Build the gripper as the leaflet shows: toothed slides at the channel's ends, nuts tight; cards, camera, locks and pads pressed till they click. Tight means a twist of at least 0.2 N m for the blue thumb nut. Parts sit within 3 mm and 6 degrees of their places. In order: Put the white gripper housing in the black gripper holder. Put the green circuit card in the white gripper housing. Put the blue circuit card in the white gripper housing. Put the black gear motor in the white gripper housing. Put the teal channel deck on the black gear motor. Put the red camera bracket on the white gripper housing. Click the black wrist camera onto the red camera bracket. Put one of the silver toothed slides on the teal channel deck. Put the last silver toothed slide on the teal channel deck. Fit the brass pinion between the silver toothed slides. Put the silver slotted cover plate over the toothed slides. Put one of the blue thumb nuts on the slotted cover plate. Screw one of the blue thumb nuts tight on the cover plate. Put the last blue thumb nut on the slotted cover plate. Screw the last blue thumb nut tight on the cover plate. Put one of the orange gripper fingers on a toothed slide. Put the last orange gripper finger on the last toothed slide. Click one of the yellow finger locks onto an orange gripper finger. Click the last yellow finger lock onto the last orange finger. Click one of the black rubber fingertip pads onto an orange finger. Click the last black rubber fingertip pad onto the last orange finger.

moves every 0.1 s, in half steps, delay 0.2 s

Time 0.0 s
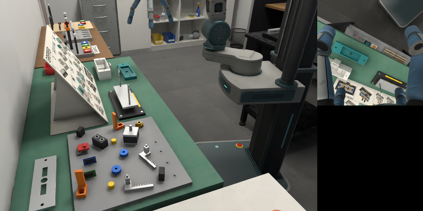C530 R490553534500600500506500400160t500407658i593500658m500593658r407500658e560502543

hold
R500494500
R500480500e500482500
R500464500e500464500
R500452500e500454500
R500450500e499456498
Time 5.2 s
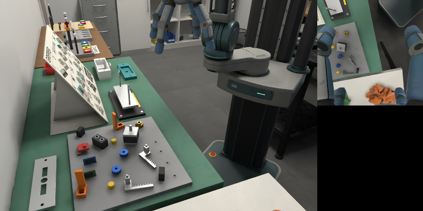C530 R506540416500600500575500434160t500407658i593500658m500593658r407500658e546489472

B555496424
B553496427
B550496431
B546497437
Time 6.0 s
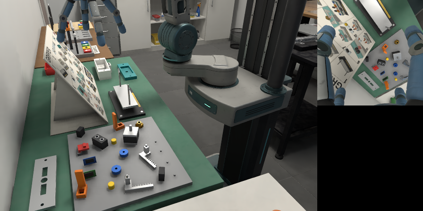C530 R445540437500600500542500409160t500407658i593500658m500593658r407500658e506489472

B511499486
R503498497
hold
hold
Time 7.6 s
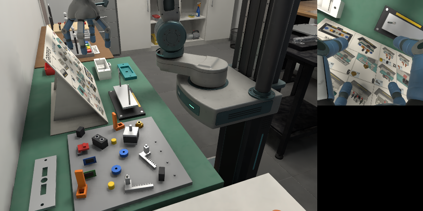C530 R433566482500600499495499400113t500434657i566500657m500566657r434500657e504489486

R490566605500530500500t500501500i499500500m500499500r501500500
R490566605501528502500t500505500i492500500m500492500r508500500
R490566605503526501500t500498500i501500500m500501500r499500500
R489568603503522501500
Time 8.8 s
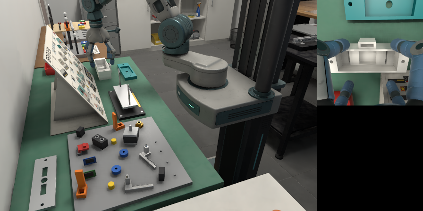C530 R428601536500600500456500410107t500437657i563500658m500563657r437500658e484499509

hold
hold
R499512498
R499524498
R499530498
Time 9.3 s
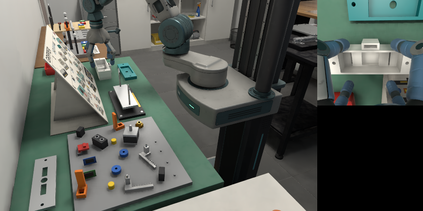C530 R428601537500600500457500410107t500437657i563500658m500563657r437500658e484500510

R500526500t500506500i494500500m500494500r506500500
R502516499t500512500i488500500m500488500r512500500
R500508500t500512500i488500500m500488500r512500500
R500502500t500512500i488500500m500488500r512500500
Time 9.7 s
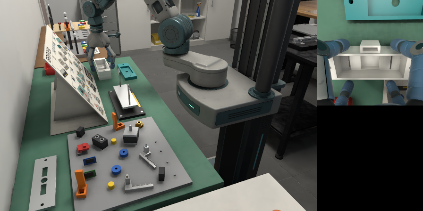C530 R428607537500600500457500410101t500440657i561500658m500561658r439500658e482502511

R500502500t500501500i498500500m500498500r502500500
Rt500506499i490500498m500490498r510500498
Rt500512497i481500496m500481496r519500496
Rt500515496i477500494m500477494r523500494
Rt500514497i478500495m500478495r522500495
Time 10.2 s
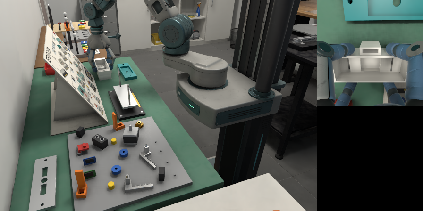C530 R428608537500600500457500410082t500450657i551500657m500551657r449500657e482502511

hold
R500496500
R500490500
R500480500
R500470500
R506454487
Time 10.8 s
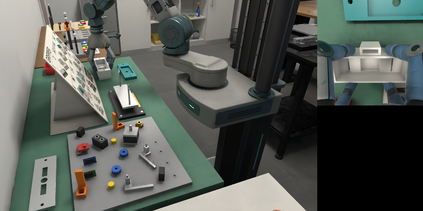C530 R428606537500600500457500410081t500450657i550500657m500551657r449500657e482501511

R516436467
R526422447
R532414434
R536414426e570468459
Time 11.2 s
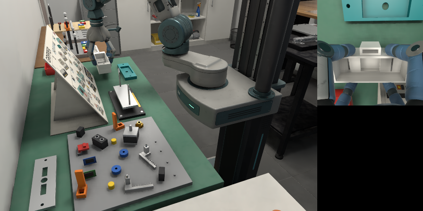C530 R431594531500600500456500410081t500450657i550500657m500551657r449500657e490496505

R540418420e573476460
R544428415
R545442406
R549458398499498498500
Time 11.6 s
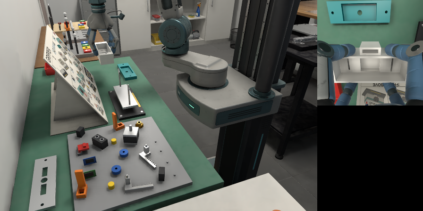C530 R439577515499600501456500410081t500450657i550500657m500551657r449500657e505490495

R552474393
R553486390
R553494390
R553500392
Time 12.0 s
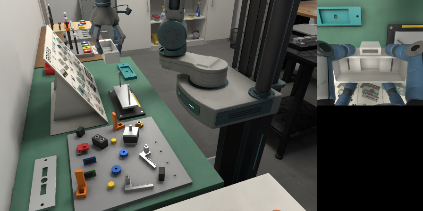C530 R449571493499600501457501410081t500450657i550500657m500551657r449500657e520489488

R553506392
R550512400
R543516411497498499500
R533518431
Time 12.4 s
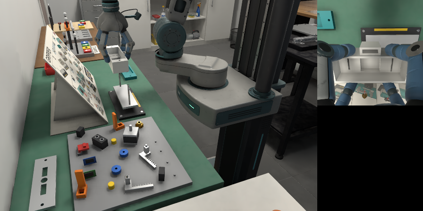C530 R460573471499600501457501410081t500450657i550500657m500550657r449500657e529493486

R523516452
R514510472
R506502487
hold
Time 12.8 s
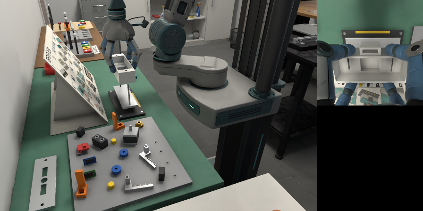C530 R465576460500600501457500410081t500450657i550500657m500550657r449500657e531494486

R500498500
hold
hold
R500502500
R502506499
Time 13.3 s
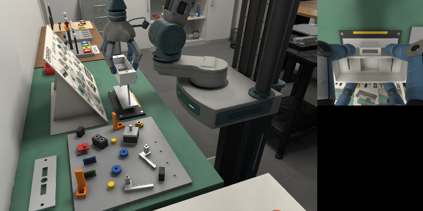C530 R466576460500600500458500409081t500450657i550500657m500550657r449500657e531494486

R502508499
R499506498
R500506500
R500508500
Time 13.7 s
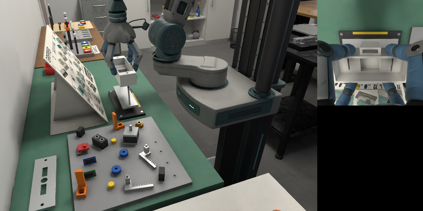C530 R466578460500600500458500409081t500450657i550500657m500550657r449500657e531494485

R500508500
R500506500
hold
hold
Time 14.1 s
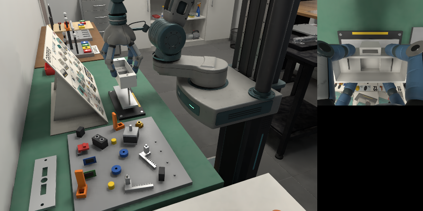C530 R466579460500600500458500409081t500450657i550500657m500550657r449500657e530494485

hold
R500510500e491496505
R500522500e486494507
R500534500e482492504
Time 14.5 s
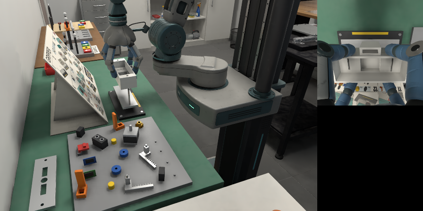C530 R466581460500600500458500409081t500450657i550500657m500550657r449500657e529494485

R500542500e470488511
R500546500e460484520
R500544500e457486517
R502540499e463490509
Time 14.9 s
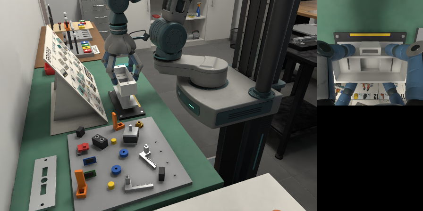C530 R466589460500600500457500409081t500450657i550500657m500550657r449500657e523491488

R502532499e472494504
R500524500e479496501
R500514500
R500506500
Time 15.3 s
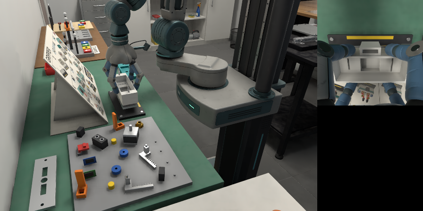C530 R466597460500600500458500409081t500450657i550500657m500550657r449500657e516489489

hold
hold
R500500500t500510499i484499497m499484497r516499497
Rt500503499i495500499m500495499r506500499
Rt500499500i501500500m500501500r499500500
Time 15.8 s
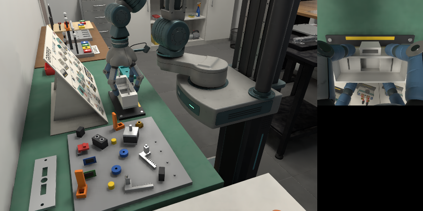C530 R466598460500600500458500409084t500449657i552500657m500552657r448500657e516489488

Rt500497500i503500500m500503500r497500500
Rt500495500i505500500m500505500r495500500
Rt500492500i508500500m500508500r492500500
Rt500492500i508500500m500508500r492500500
Rt500496500i504500500m500504500r496500500
Rr499500500
R500494500r501500500
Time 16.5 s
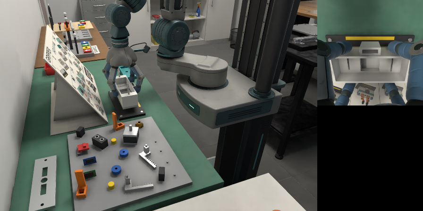C530 R466598460500600500458500409100t500440657i560500657m500560657r440500657e516489488

R500486500
R500474500e508500518
R500464500e511500526
R499442498e517500530
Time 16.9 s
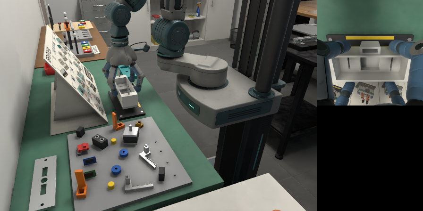C530 R466596460500600500458500409101t500440657i560500657m500560657r440500657e517489490

R497424484500498500500t500507500i494500500m500494500r506500500e519500525
R494430451500494500500t500513500i488500500m500488500r512500500e496500501
R489448415499488498500t500512500i488500500m500488500r512500500
R485470389499484498500t500512500i488500500m500488500r512500500
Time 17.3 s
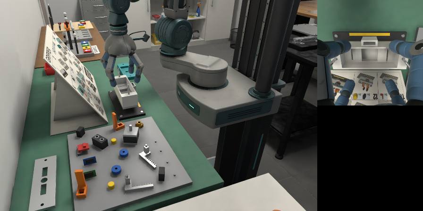C530 R465585458499600500458500409098t500441657i559500657m500559657r441500657e520489495

R484486383499484498500t500511500i488500500m500488500r512500500
R486496382500482500500t500511500i488500500m500488500r512500500
R486500382500480500500t500511500i488500500m500488500r512500500
R486502382500480500500t500511500i488500500m500488500r512500500
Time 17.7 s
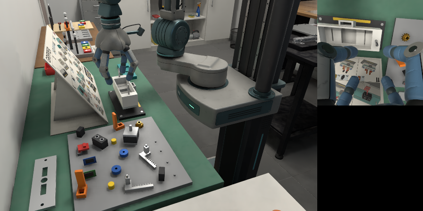C530 R463577438500600500467500406067t500458657i544500657m500544657r456500657e511489486

R485502384498480501500t500511500i488500500m500488500r512500500
R485504384498480501500i492500500m500492500r508500500
R485506384498480501500t500507498i489500496m500489496r511500496
R485512384498480501500t500503500i496500500m500496500r504500500
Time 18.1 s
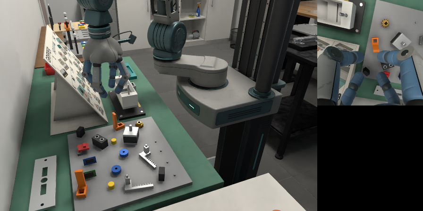C530 R459578411501600500483501402035t500473657i528500657m500528657r472500657e498490463

R486518386499480503500t500507497i489500495m500489495r512500495
R486526386499480503500t500515492i476500487m500476487r524500487
R486532386498482501500t500501500i497500499m500497499r503500499
R487538390498484501500t500504499i492500497m500492497r507500497
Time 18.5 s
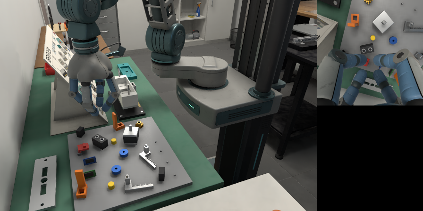C530 R456580386500600501497501400018t500481655i518500654m500518654r483500654e491495442

R486540395498486501500t500494504i506500504m500505504r494500504
R488538405499488503500t500493504i511500506m500510506r489500506e480552418
R489534421m500510505e485548433
R493524443i507500503r493500503e494532451
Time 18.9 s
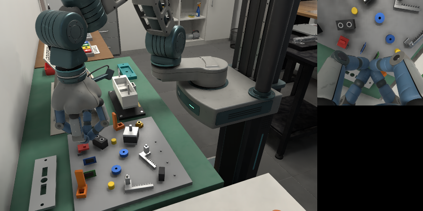C530 R453588364501600501508501400012t500483655i513500653m500514653r487500653e485505422

R495516461
R497508480498500501500r499500500
hold
hold
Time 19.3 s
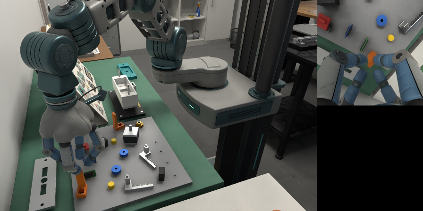C530 R452593352500600501510501401025t500477658i522500657m500522657r478500657e484511414

hold
hold
R498512501498498501500
R498524501t500505500i495500500m500495500r505500500
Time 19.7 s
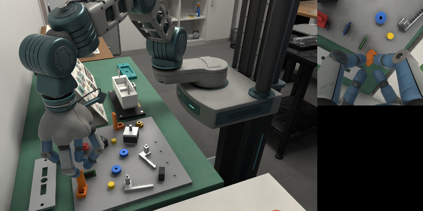C530 R451593352500600500510500401025t500477658i522500657m500522657r478500657e484510414

R500528500
R500524500t500506500i495500500m500495500r505500500
R500514500t500506500i495500500m500495500r505500500
R500506500t500506500i495500500m500495500r505500500
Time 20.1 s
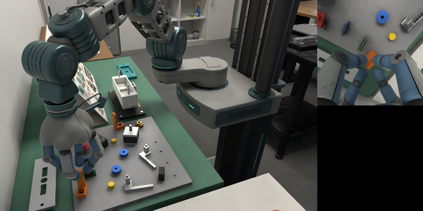C530 R451598352500600500511500401017t500482658i518500657m500518658r482500657e483512413

R500504500t500506500i500500499m500495500r500500499
Rt500506500i501500499m500495500r499500499
Rt500501499m500495499
Rt500506496i488500495m500491495r512500495
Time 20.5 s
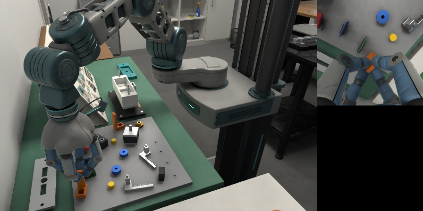C530 R451599352500600500511500401005t500488658i517500658m500513658r483500658e483512413

Rt500513492i478500489m500481488r522500489
Rt500518489i472500484m500474482r528500484
hold
R500496500
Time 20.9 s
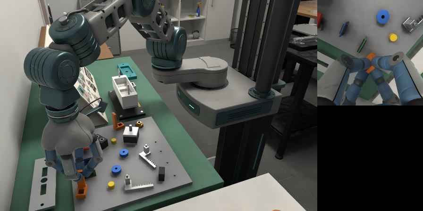C530 R451599352500600500511500401002t500490657i515500657m500511657r485500657e483512413

R500490500
R500480500
R500472500
R505478496
R516500492
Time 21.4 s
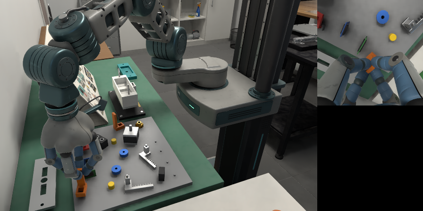C530 R451597352500600500511500401002t500490657i515500657m500511657r485500657e484511414

R524514490
R522518490
R515512495
hold
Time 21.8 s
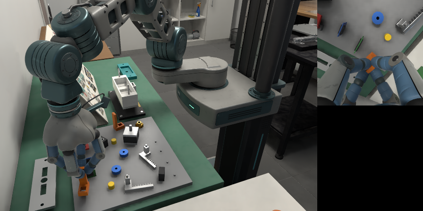C530 R454596351500600500511500401002t500490657i515500657m500511657r485500657e485511413

hold
hold
R500502500502500499500
R499504498
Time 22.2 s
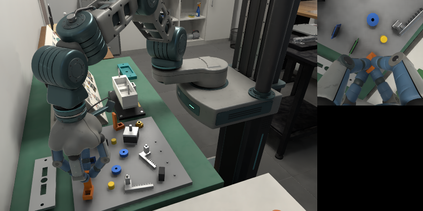C530 R456598350500600500511500401002t500490657i515500657m500511657r485500657e486511412

R499506498501498497500
R498506501
R498506501
R500506500
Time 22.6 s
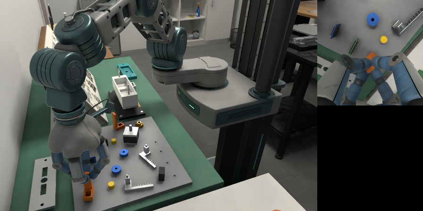C530 R456599350501600501512501401002t500490657i515500657m500511657r485500657e485512411

hold
R500500500
hold
hold
